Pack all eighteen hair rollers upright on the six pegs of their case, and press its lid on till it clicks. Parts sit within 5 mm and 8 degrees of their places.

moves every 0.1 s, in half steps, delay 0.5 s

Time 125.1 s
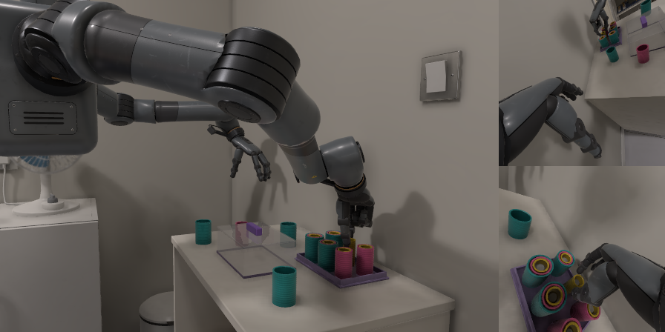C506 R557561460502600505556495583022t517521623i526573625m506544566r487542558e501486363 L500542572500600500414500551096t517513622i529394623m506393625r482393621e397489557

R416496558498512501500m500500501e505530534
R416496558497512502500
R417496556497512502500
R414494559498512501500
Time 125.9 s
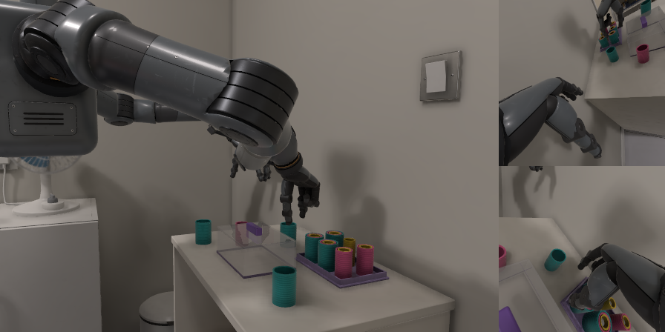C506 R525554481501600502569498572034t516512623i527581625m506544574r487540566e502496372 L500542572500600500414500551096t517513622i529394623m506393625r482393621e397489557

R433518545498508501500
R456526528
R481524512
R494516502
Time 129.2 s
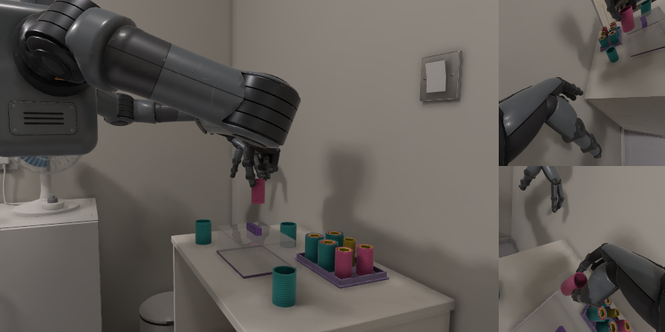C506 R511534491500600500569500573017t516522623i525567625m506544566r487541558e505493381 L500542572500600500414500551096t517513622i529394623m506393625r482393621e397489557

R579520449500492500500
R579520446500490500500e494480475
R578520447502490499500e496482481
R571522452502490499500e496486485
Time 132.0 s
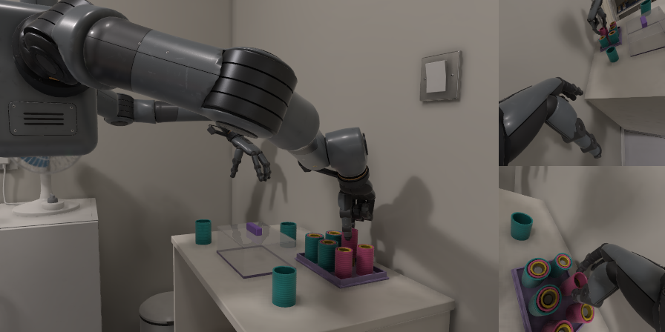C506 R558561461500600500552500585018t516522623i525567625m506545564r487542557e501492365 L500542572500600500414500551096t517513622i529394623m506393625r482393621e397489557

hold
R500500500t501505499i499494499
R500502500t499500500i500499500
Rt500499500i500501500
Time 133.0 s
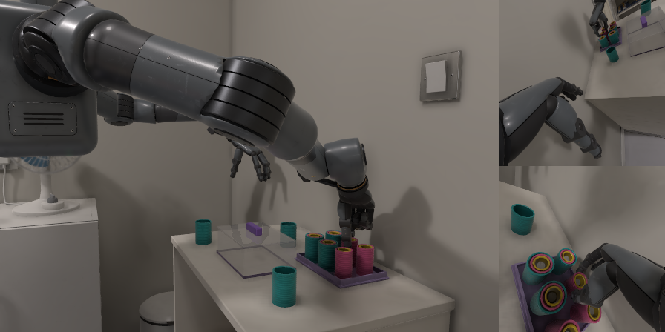C506 R558564461500600500552500585020t516520623i525568625m506545564r487542557e500494366 L500542572500600500414500551096t517513622i529394623m506393625r482393621e397489557

R474446532501498502500t501495500m500500506r500499506
R458458554m500499505e510490517
R444480572m500499504
R435494581500498500500
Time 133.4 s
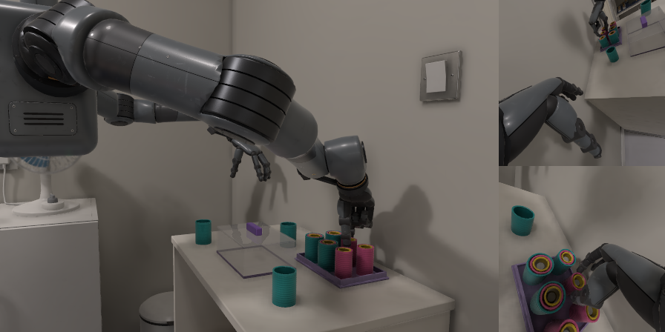C506 R558561461500600500552500585028t516515623i526575625m506544566r487541559e501492365 L500542572500600500414500551096t517513622i529394623m506393625r482393621e397489557

R434502582m500500501r500500501
R435504581500498500500
R437506579
R442516573500498500500
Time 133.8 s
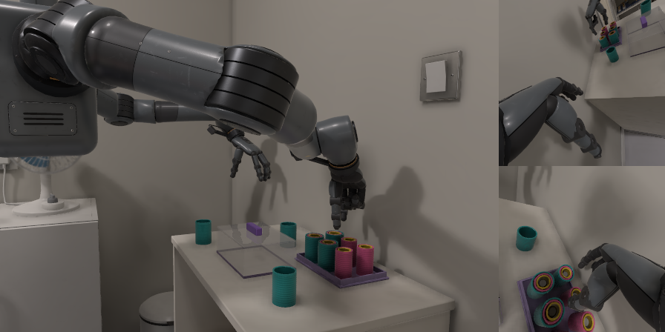C506 R551552470500600500552500586040t517508623i527585625m506544573r487540566e502491369 L500542572500600500414500551096t517513622i529394623m506393625r482393621e397489557

R451526561e495524551
R467528539e495516534
R485526516
R495516504
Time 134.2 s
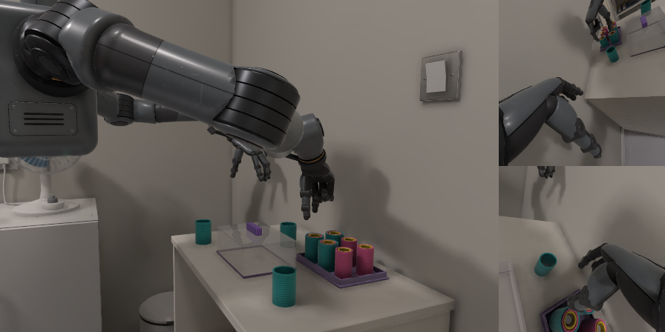C506 R536552488500600500551500586040t517507623i527585625m506544575r487540567e503498381 L500542572500600500414500551096t517513622i529394623m506393625r482393621e397489557

hold
hold
hold
hold
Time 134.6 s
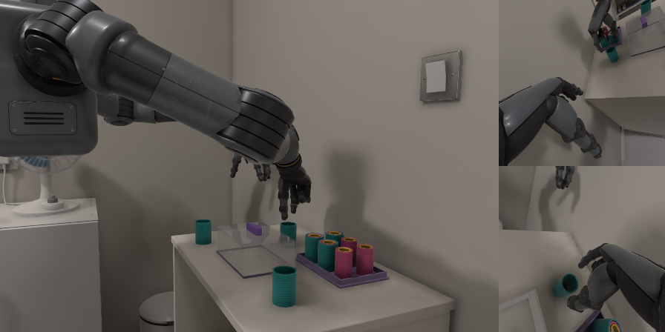C506 R527558499500600500550500586040t517507623i527585625m506544575r487540567e502502389 L500542572500600500414500551096t517513622i529394623m506393625r482393621e397489557

R502512499t500504500i500497500
R502526499
R499528498i500496500
R500522500t500503500i500496500
R498514501i500496500
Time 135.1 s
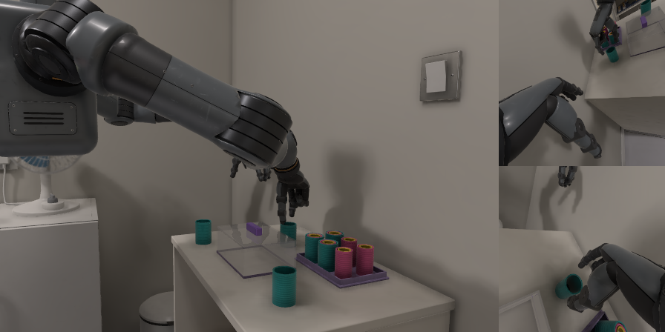C506 R527559499500600500550500587040t517507624i527585625m506544575r487540567e502502389 L500542572500600500414500551096t517513622i529394623m506393625r482393621e397489557

R500506500t499503500i499495500
Rt499503500i499495500
Rt500504500i500494500
Rt500504500i499494499
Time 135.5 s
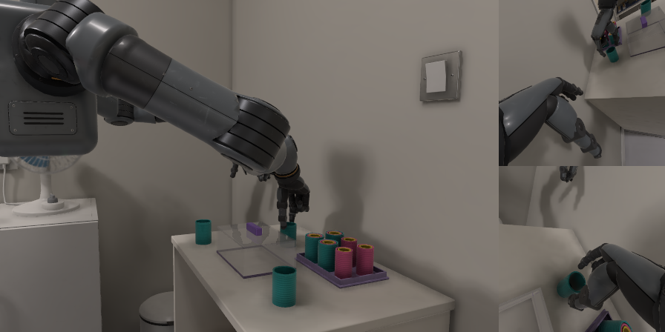C506 R527564499500600500550500586035t517511624i527581625m506544575r487540567e501505389 L500542572500600500414500551096t517513622i529394623m506393625r482393621e397489557

Rt500504500i499493500
R499498498t500501500i500497500
R499494498t501505500i500495499m500500499r500500499
R500484500t501510499i499491498m500500497r500500497
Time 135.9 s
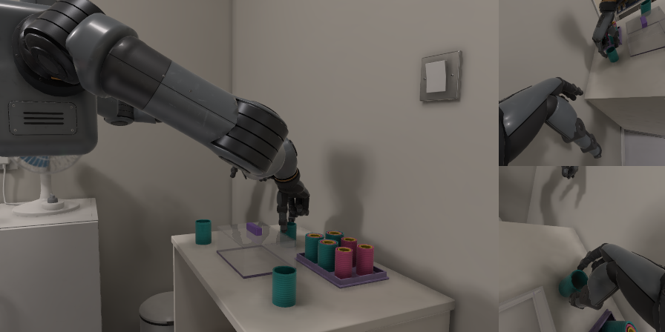C506 R527565499500600500550500587029t517514624i526575625m506544575r487540567e501505389 L500542572500600500414500551096t517513622i529394623m506393625r482393621e397489557

R502470499500498500500t501511498i499490497
R512450486t501513498i499488497m500500497r500500497
R526436468500498500500m500500497r500500497
R542438446500496500500m500500497r500500497
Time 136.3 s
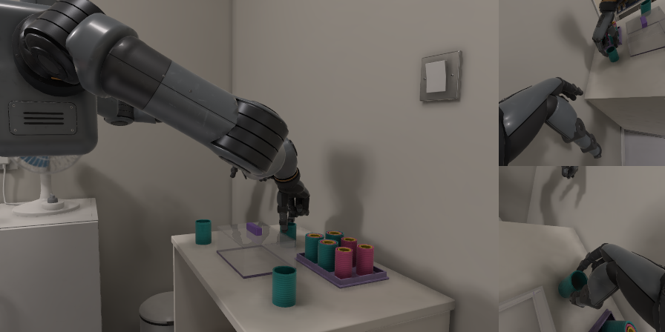C506 R527565499500600500550500587026t516515624i526571626m506544575r487540567e501505389 L500542572500600500414500551096t517513622i529394623m506393625r482393621e397489557

R555450429501496502500t503512499m500500497r500500497
R560460420501496502500e504450435
R564466418500496500500m500500497r500501497
R566466418
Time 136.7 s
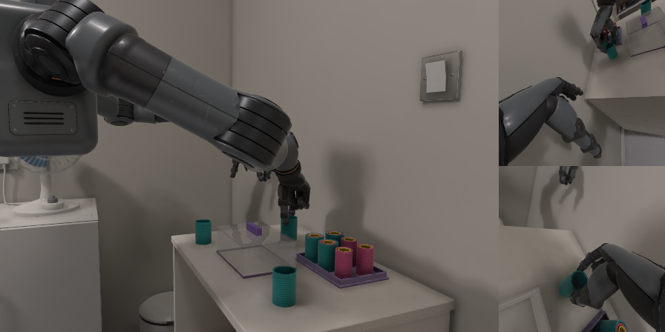C506 R529557497500600500549500587024t516517623i526570625m506544571r487540563e503500385 L500542572500600500414500551096t517513622i529394623m506393625r482393621e397489557

R563472421498496501500m500500497
R560484423r500501499
R553500433500498500500
R533516458500498500500m500501499r500501499
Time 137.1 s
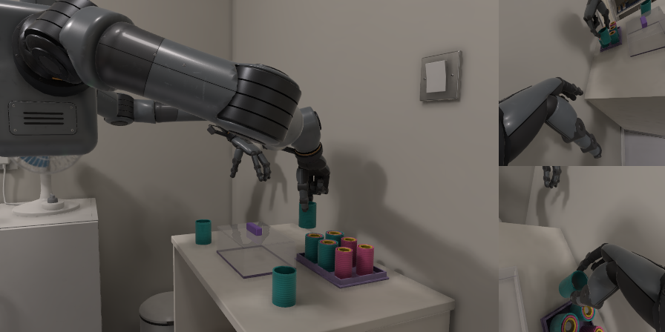C506 R541546481500600501546499589024t516517624i526570625m506544568r487540560e504490372 L500542572500600500414500551096t517513622i529394623m506393625r482393621e397489557

R512524483
R502518496
hold
hold
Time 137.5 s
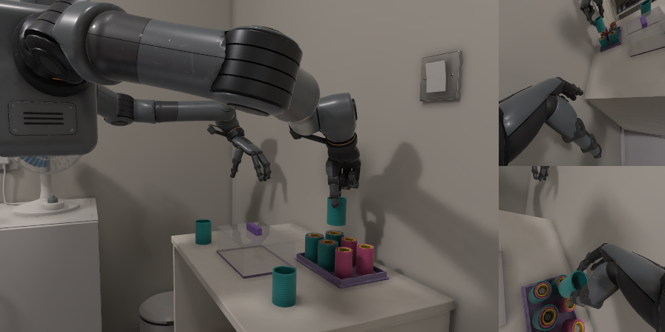C506 R554542465500600500544500590024t516517624i526570625m506544564r487541557e502484363 L500542572500600500414500551096t517513622i529394623m506393625r482393621e397489557

hold
hold
R500506503498500501500
R499512506497500502500
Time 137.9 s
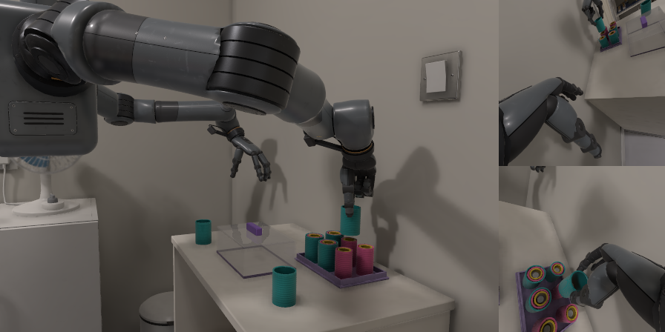C506 R558545461500600500544500590024t516517624i526570625m506545564r487542557e502485363 L500542572500600500414500551096t517513622i529394623m506393625r482393621e397489557

R501516504
R501516502
R500520500
R499522498
R499534498
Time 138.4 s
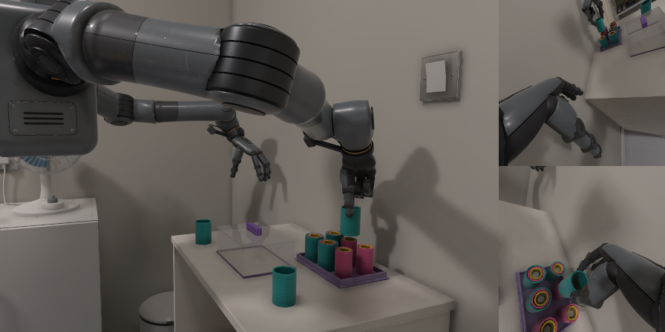C506 R557546461499600499544501590024t516517624i526570625m506545564r487542557e502485364 L500542572500600500414500551096t517513622i529394623m506393625r482393621e397489557

R502544499
R500548500
R500542500
R500530500e499508506
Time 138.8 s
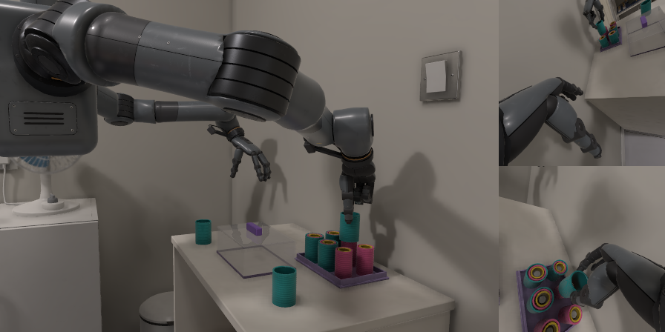C506 R558550461498600499544502590024t516517624i526570625m506545564r487542557e502487365 L500542572500600500414500551096t517513622i529394623m506393625r482393621e397489557

R499520498
hold
hold
hold
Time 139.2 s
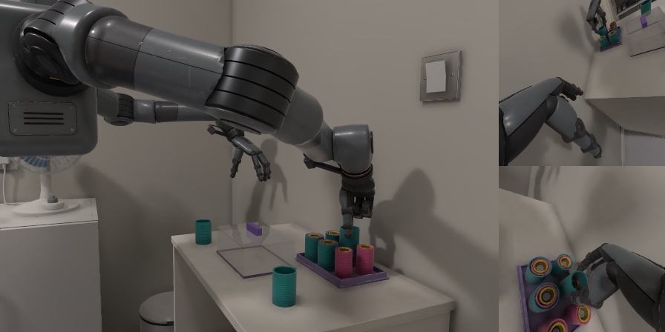C506 R558560461498600499544502590024t516517624i526570625m506545564r487542557e501492367 L500542572500600500414500551096t517513622i529394623m506393625r482393621e397489557

R500500500
Rt502509499i499492499r500501500
Rt501503500i500497500r500501500
R500502500t500499500i500501500r500499500
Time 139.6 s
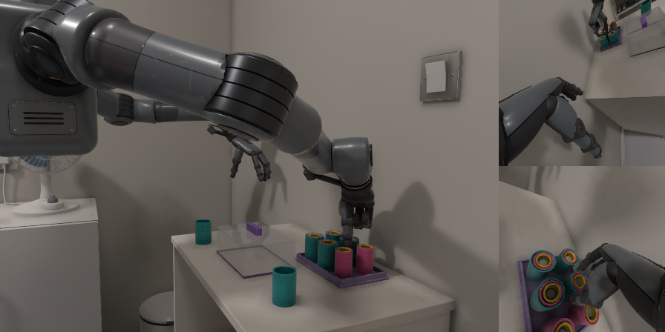C506 R558563461498600499544502590024t516517624i526570625m506545564r487542557e501492367 L500542572500600500414500551096t517513622i529394623m506393625r482393621e397489557

Rt500499500r500499500
Rt500498500i500501500
R500496500t500498500i500502500
R500490500t500495500i501507500m500500502r500500502
R500480500t500491500i501512500m500499505r500499505
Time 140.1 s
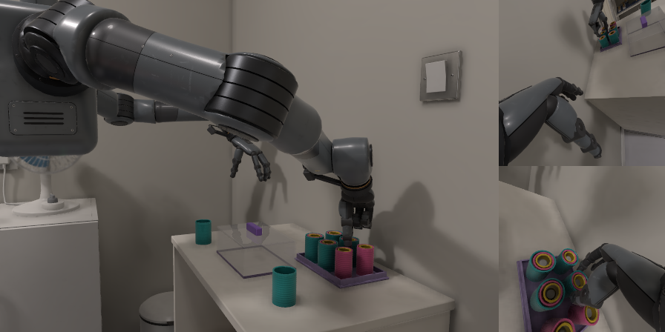C506 R558564461499600499544502590026t516516624i526572625m506545564r486543557e501492367 L500542572500600500414500551096t517513622i529394623m506393625r482393621e397489557

R494472502t501494500m500500506r500498506
R472464513500502500500m500500506r500499506
R447462527500504500500m500500506r500500505
R426472538500506500500
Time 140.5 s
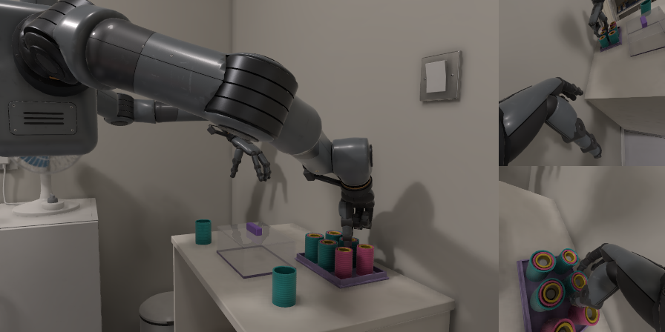C506 R558563461499600499544502590030t516513624i526575625m506545564r487542557e501492367 L500542572500600500414500551096t517513622i529394623m506393625r482393621e397489557

R411484544500508500500m500500503r500500502
R404488549500508500500
R404490549500506500500
R401492548500506500500e500524520
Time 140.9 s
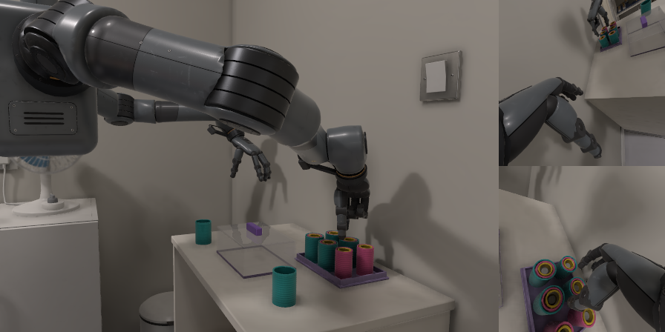C506 R552556464499600499545502589041t517507624i527585625m506544572r487540565e501490365 L500542572500600500414500551096t517513622i529394623m506393625r482393621e397489557

R404490549500506500500
R403490550501506502500
R404490549501508502500
R405492546500508500500
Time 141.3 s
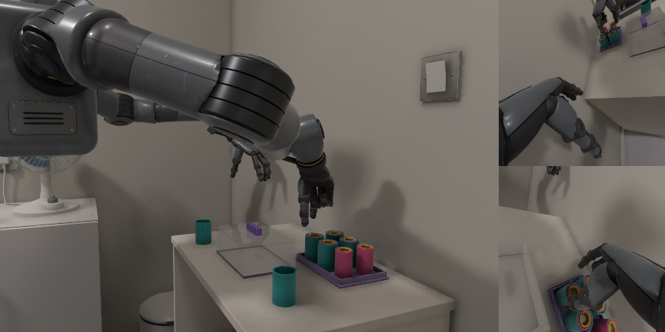C506 R531553474499600499550501586041t517507624i527585625m506544575r487540566e500495366 L500542572500600500414500551096t517513622i529394623m506393625r482393621e397489557

R406490548500506500500
R404490549500506500500
R403492550500506500500e492528573
R403498547500506500500e489526576
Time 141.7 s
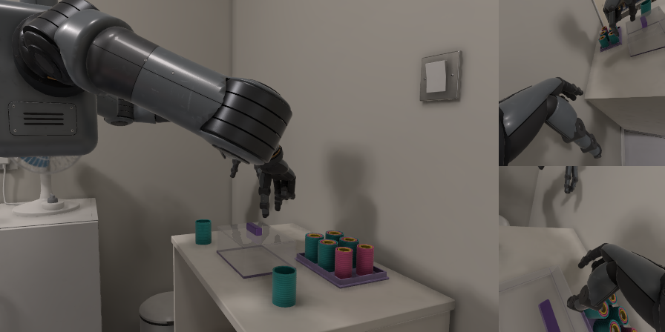C506 R510550485499600500555501584041t517507624i527585625m506544575r487540566e500502373 L500542572500600500414500551096t517513622i529394623m506393625r482393621e397489557

R406508545500506500500e480530577
R421530538500506500500e473532565
R438546531502506499500e470530547
R463546517502504499500e478522524
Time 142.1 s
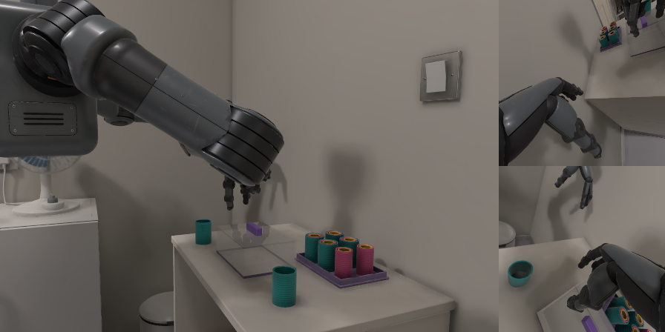C506 R489548495499600500559501580041t517507624i527585625m506544575r487540566e498509387 L500542572500600500414500551096t517513622i529394623m506393625r482393621e397489557

R486534505500502500500
R497518500
R500506500
hold
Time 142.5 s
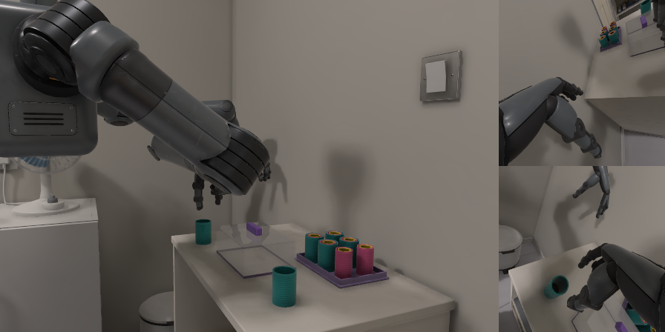C506 R472554504500600500563500577041t517507624i527585625m506544575r487540567e493516401 L500542572500600500414500551096t517513622i529394623m506393625r482393621e397489557

hold
hold
R500514497t500503500i500497500
R502526496
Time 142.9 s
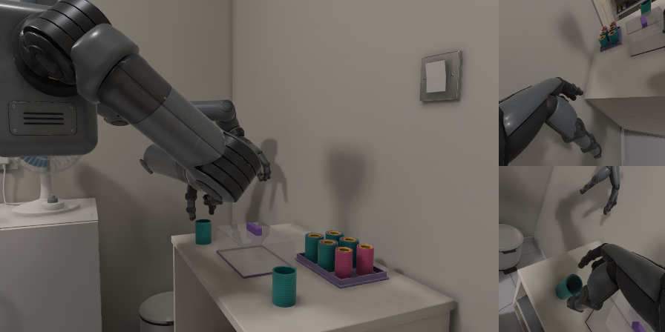C506 R470559505500600500564500577041t517507624i527585625m506544575r487540567e491518402 L500542572500600500414500551096t517513622i529394623m506393625r482393621e397489557

R503528498i500496500
R502522499t500502500i500496500
R500514500t500502500i500496500
Rt500503500i500495500
R498502501i500495500
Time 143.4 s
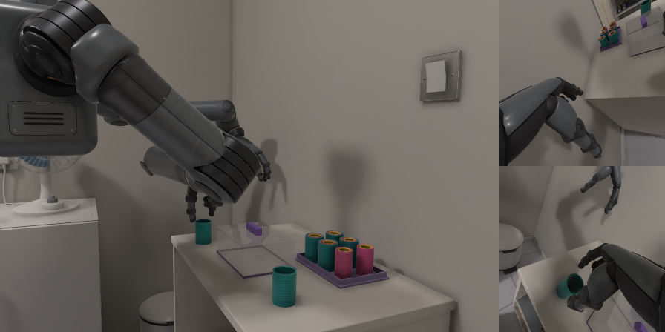C506 R470562504500600500564500577038t517509624i527583625m506544575r487540567e491518402 L500542572500600500414500551096t517513622i529394623m506393625r482393621e397489557

Rt499503500i499494500
Rt499504500i499494500
Rt500504500i500493500
R502498499t500504500i499493500
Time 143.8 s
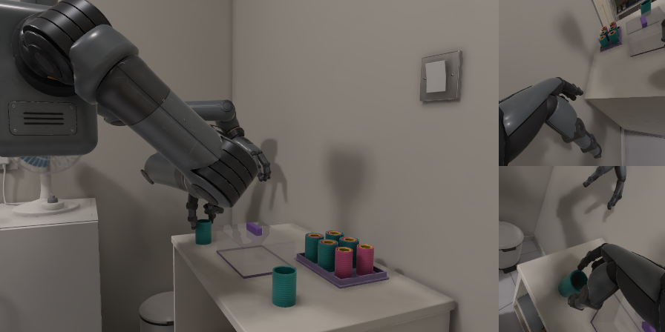C506 R470565504500600500564500577033t517511624i526578625m506544575r487540567e490519401 L500542572500600500414500551096t517513622i529394623m506393625r482393621e397489557

R502494499t501502500i500496499
R500484500t501506499i500494498m500500499r500500499
R500470500500504500500t501511498i499491497m500500497r500500497
R504444495500514500500t501512498i499490497e507490512
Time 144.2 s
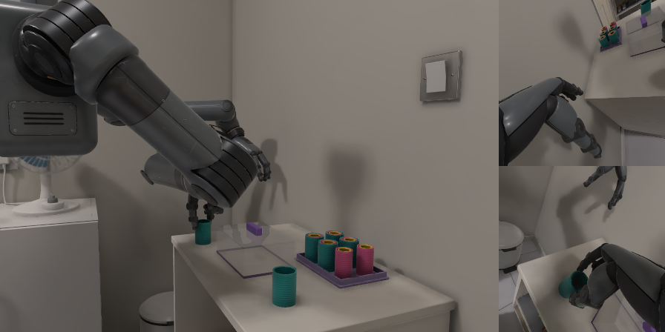C506 R470565505500600500564500577026t516515624i526571626m506544575r487540567e490519401 L500542572500600500414500551096t517513622i529394623m506393625r482393621e397489557

R510422490500524500500t501512498i499489497m500500497r500500497e508488517
R528414477500532500500t501512499m500500497r500500497e509488508
R544420462500534500500m500500497r500500497
R562436449500536500500t502511499m500500497r500500497
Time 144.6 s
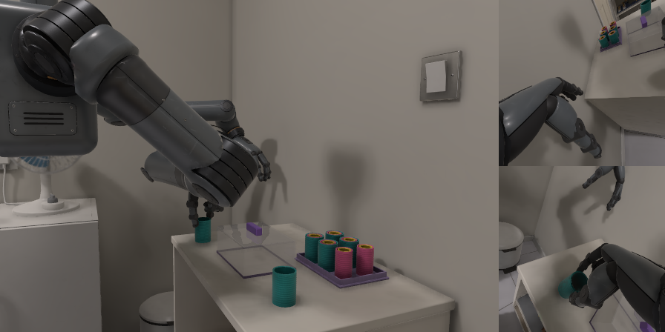C506 R470562504500600500565500576025t517515624i526569625m506544574r487540565e490519402 L500542572500600500414500551096t517513622i529394623m506393625r482393621e397489557

R575456440497536500500
R581476435497536500500m500500497r500501497
R583490434500536500500e508494444
R583500431500534500500m500500497e506492441
